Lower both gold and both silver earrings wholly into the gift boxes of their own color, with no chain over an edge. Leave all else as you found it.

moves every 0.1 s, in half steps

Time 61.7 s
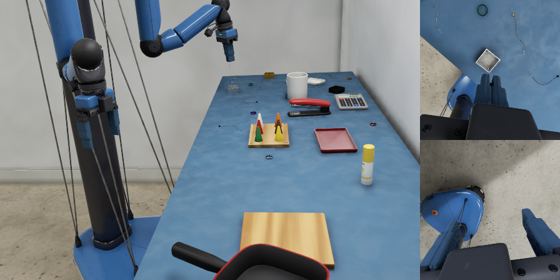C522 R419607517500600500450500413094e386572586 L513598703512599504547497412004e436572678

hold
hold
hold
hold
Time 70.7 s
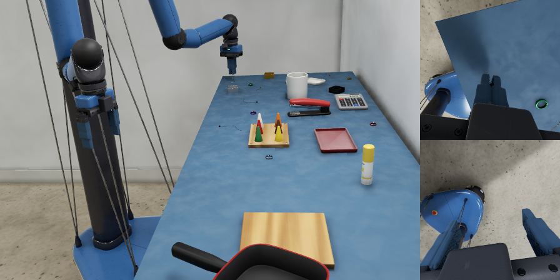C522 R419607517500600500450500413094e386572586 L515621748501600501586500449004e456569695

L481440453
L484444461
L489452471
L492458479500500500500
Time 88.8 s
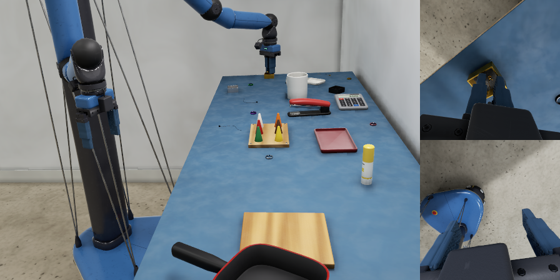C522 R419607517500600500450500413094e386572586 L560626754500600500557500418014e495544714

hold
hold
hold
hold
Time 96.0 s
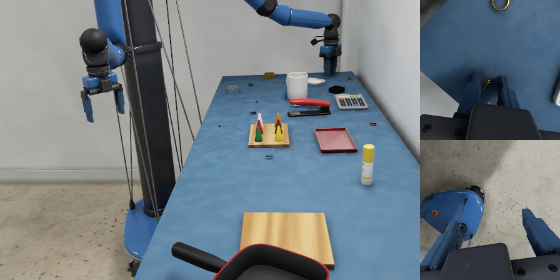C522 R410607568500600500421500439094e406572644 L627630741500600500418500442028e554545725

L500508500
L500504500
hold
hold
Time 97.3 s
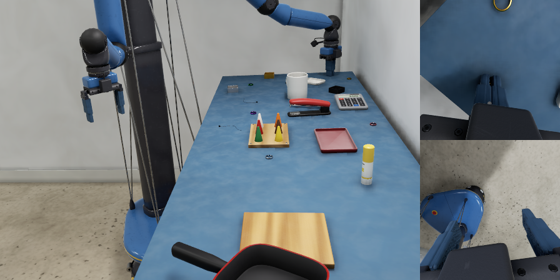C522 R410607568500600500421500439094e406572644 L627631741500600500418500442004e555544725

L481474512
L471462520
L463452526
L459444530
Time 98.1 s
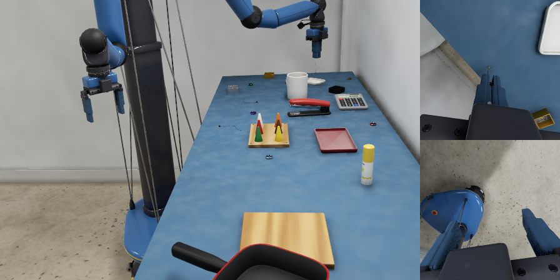C522 R410607568500600500421500439094e406572644 L613610751500600500418500442004e538557726

L486464509
L487466505
L482464502500496500500
L466466502500490497500
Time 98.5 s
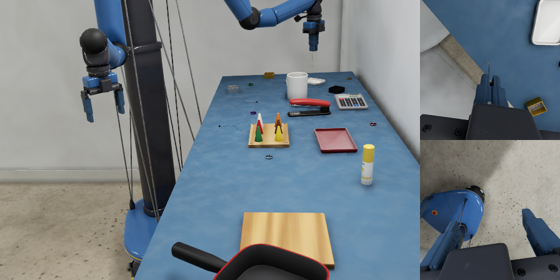C522 R410607568500600500421500439094e406572644 L609602752501600500420501441004e536558726

L450472501501486496500
L432480500501480496500
L416488500503476494500
L406494499503472494500
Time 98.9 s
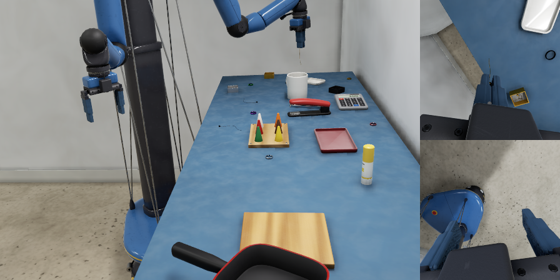C522 R410607568500600500421500439094e406572644 L593598752505600502430505428004e523565723

L402498500501470493500
L400500501501472493500
L402502500503472494500
L414502500503474497500
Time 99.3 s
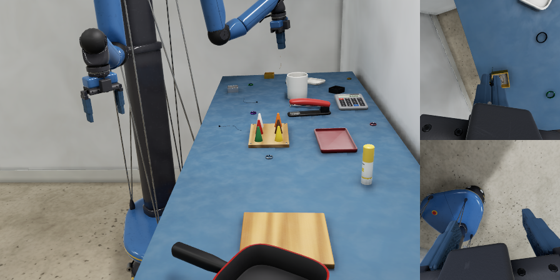C522 R410607568500600500421500439094e406572644 L571598752510599505448510415004e502571716

L428500499501478499500
L446500500500484500500
L462502500500488500500
L480502501
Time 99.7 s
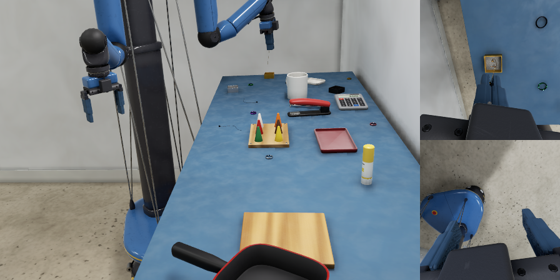C522 R410607568500600500421500439094e406572644 L560598752510599507458511410004e492572711

hold
hold
hold
hold
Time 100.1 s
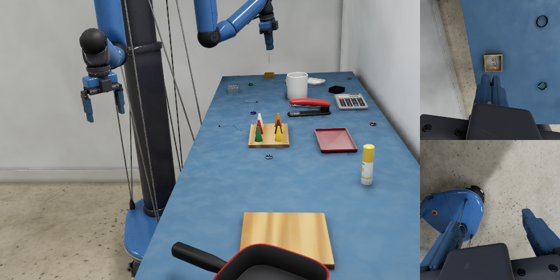C522 R410607568500600500421500439094e406572644 L560598752510599507458511410004e492572711

hold
hold
hold
hold
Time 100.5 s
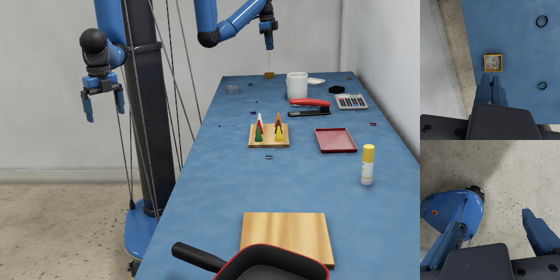C522 R410607568500600500421500439094e406572644 L560598752510599507458511410004e492572711

hold
hold
hold
hold
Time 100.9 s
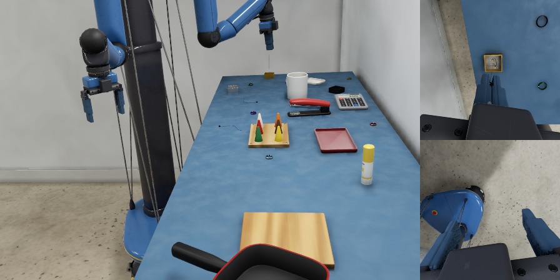C522 R410607568500600500421500439094e406572644 L560598752510599507458511410004e492572711

hold
hold
hold
hold
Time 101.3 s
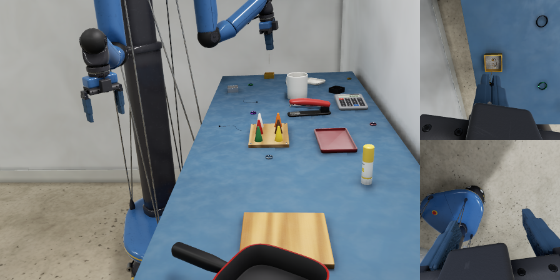C522 R410607568500600500421500439094e406572644 L560598752510599507458511410004e492572711

hold
hold
hold
L499508501499500501500
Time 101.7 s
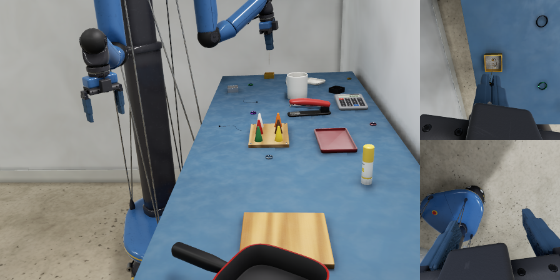C522 R410607568500600500421500439094e406572644 L560598752510599507458510410004e492572711

L499518501496500504500
L499526501495500506500
L499532501495500509500
L500536500495500509500
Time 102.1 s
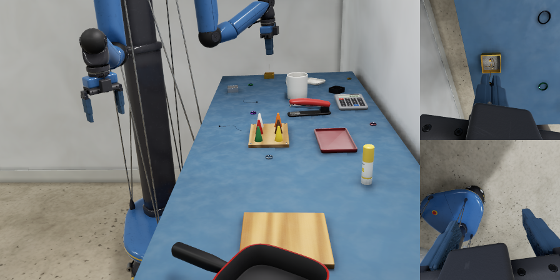C522 R410607568500600500421500439094e406572644 L560605753504600503458504409004e493572711

L500536500495500509500
L500536500496500507500
L500536500
L500536500499500501500
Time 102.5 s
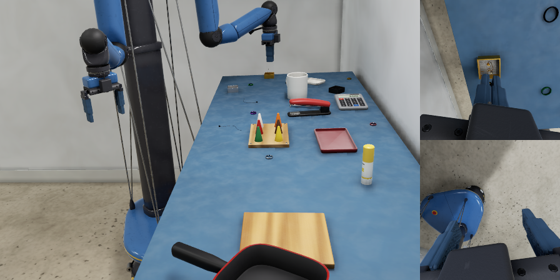C522 R410607568500600500421500439094e406572644 L560613753500600500458500409004e494572712

L499536499
L500534500
L500534500
L500532500
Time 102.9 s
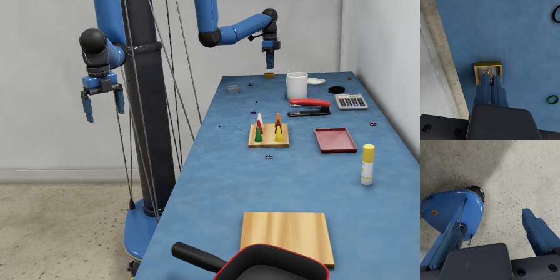C522 R410607568500600500421500439094e406572644 L560621752500600500458500409004e493572711

L499530501
L499522501
L500514500500500500510
L500508500500500500509
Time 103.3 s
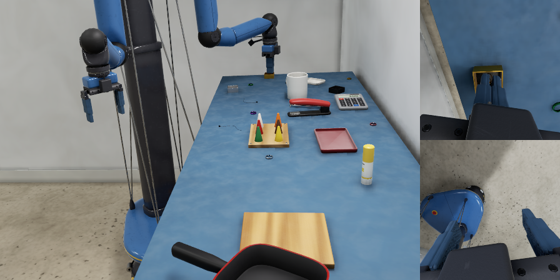C522 R410607568500600500421500439094e406572644 L560626753500600500458500409004e492572711

L500502500
hold
hold
hold
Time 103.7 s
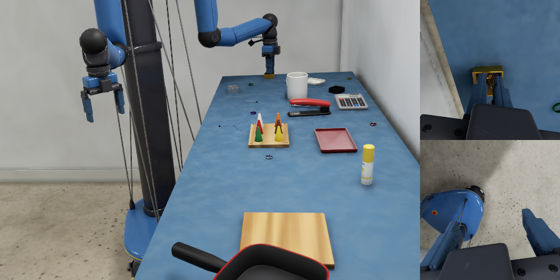C522 R410607568500600500421500439094e406572644 L560626753500600500458500409013e492572711

hold
hold
hold
hold
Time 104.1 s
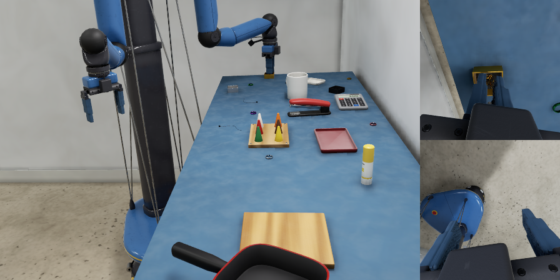C522 R410607568500600500421500439094e406572644 L560626753500600500458500409013e492572711

hold
hold
hold
hold
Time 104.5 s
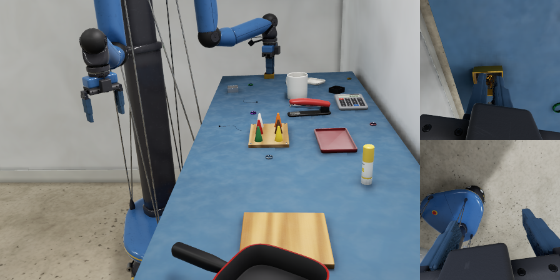C522 R410607568500600500421500439094e406572644 L560626753500600500458500409013e492572711

L500478500
L497456500500500500515
L496438502501500499500
L493428502
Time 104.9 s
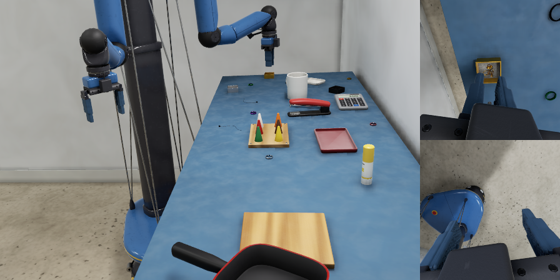C522 R410607568500600500421500439094e406572644 L559615753501600501458501409027e492572711

L493434502501500499500
L494452503503500497500
L497474503
hold
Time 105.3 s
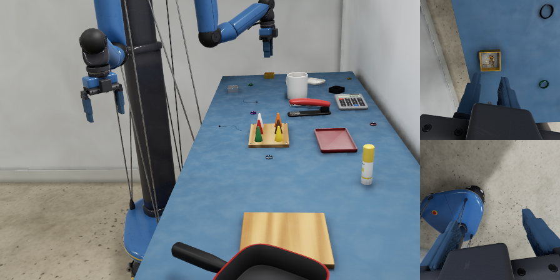C522 R410607568500600500421500439094e406572644 L558606753502600502458503409028e493572711

hold
L500500500
hold
hold
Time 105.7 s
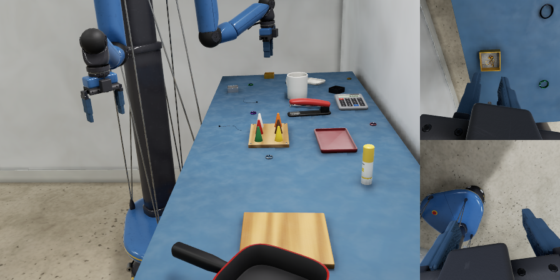C522 R410607568500600500421500439094e406572644 L558606753502600502458502409028e493572711

hold
hold
hold
hold
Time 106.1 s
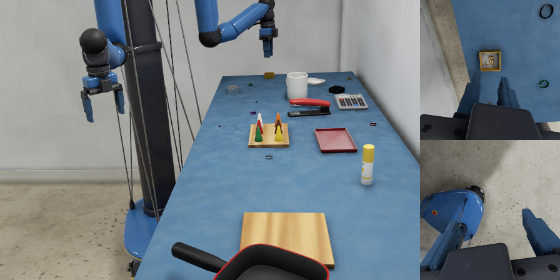C522 R410607568500600500421500439094e406572644 L558606753502600502458502409028e493572711

hold
hold
hold
hold
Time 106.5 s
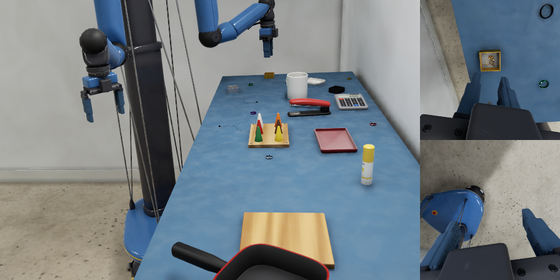C522 R410607568500600500421500439094e406572644 L558606753502600502458502409028e493572711

hold
hold
hold
hold
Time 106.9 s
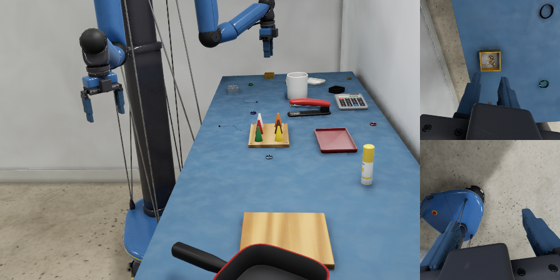C522 R410607568500600500421500439094e406572644 L558606753502600502458502409028e493572711

hold
hold
hold
hold
hold
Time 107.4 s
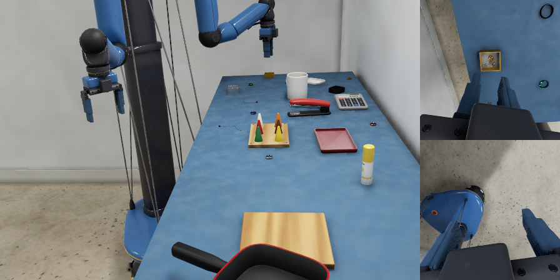C522 R410607568500600500421500439094e406572644 L558606753502600502458502409028e493572711

hold
hold
hold
hold
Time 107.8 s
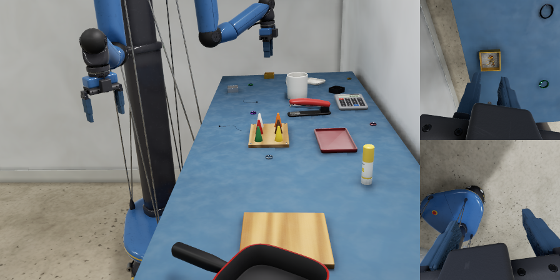C522 R410607568500600500421500439094e406572644 L558606753502600502458502409028e493572711

done
